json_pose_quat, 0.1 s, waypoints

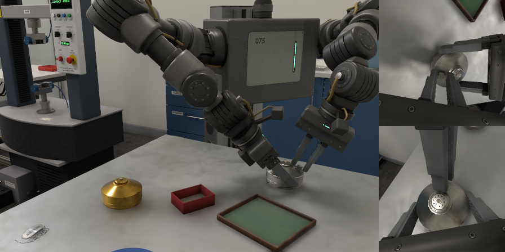R 478 -218 21, 25 64 -73, 93 -36 0, 84. L 502 -192 53, -29 -31 -91, -71 -57 42, 18. Base. Camera 1075 -723 374, -87 39 -30, 41 91 -1
{"right": {"position": [0.478, -0.218, 0.021], "rotation": [0.211, -0.765, -0.526, -0.305], "gripper": 0.084}, "left": {"position": [0.502, -0.192, 0.053], "rotation": [0.205, 0.884, -0.416, -0.067], "gripper": 0.018}, "base": [0.000, 0.000, 0.000]}

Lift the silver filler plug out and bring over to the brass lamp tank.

{"right": {"rotation": [0.212, -0.764, -0.528, -0.304], "gripper": 0.074}, "left": {"position": [0.503, -0.192, 0.054], "rotation": [0.214, 0.672, -0.709, 0.010]}}
